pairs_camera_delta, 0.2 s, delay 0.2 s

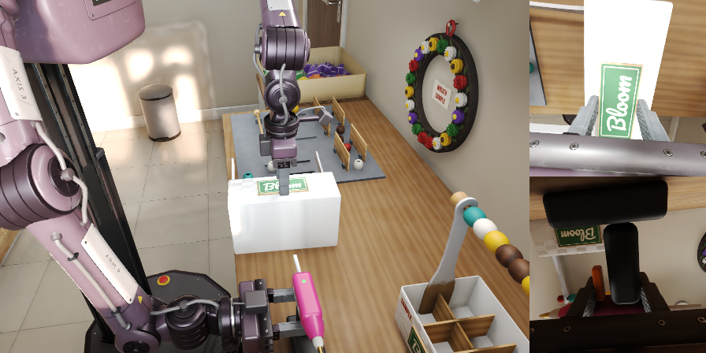R 80 224 647, 99 -7 8, -11 -57 81, 50. L 39 12 830, 4 82 57, 7 56 -82, 49. Base. Camera 656, -5 -82 -57

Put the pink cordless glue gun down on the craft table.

R: position x=+0 y=+2 z=+1 rotation rx=+0.1 ry=+0.1 rz=+0.7 grip=+24 | L: position x=+1 y=+1 z=+1 rotation rx=+0.0 ry=+0.0 rz=+0.1 grip=+13 | base forward=+0 left=+0 turn_left=+0.0
